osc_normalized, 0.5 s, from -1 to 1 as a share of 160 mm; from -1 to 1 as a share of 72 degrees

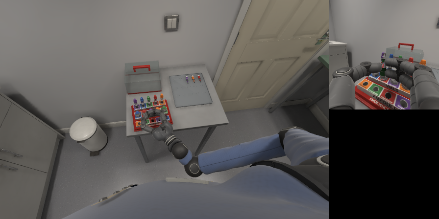R 561 17 963, 86 51 0, 51 -86 1, 6, tips 0 -17 159, 15 10 160, -15 13 160. Base. Head -8 57. Camera 123 -16 1679, 53 -7 -84, -14 -99 0

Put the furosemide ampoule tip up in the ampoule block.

[-0.016, 0.067, -0.130, 0.004, 0.002, -0.001, 1.00, 0.000, 0.000, 0.000, 0.000, 0.000, 0.000, 0.000, 0.000, 0.000, 0.000, 0.000, 0.000, 0.000, 0.000]
